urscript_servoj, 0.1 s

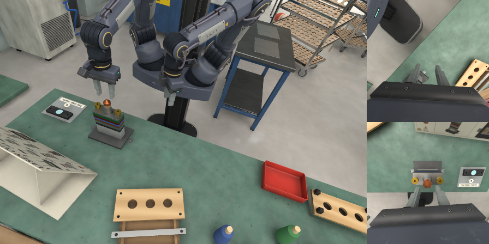R joints -47 46 -55 80 17 71 171, 522 -133 1041, -1 0 -100, 9 -100 0, 40. L joints -15 27 12 99 -25 67 -11, 432 87 1036, 0 0 -100, 76 65 0, 39. Torso joints 535. Base. Camera 1032 253 1576, -68 -10 -73, -30 94 16
servoj([-0.8193, 0.8088, -0.9590, 1.3918, 0.2998, 1.2425, 2.9888]) # right
rq_move(163) # right
servoj([-0.2596, 0.4684, 0.2146, 1.7210, -0.4443, 1.1607, -0.1898]) # left
rq_move(165) # left
set_torso([0.535])
set_base([0.000, 0.000, 0.0000])

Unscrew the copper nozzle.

servoj([-0.8285, 0.8723, -1.0081, 1.4186, 0.3804, 1.1998, 2.9354]) # right
servoj([-0.2596, 0.4680, 0.2146, 1.7207, -0.4439, 1.1616, -0.1900]) # left
set_base([0.000, 0.000, 0.0001])
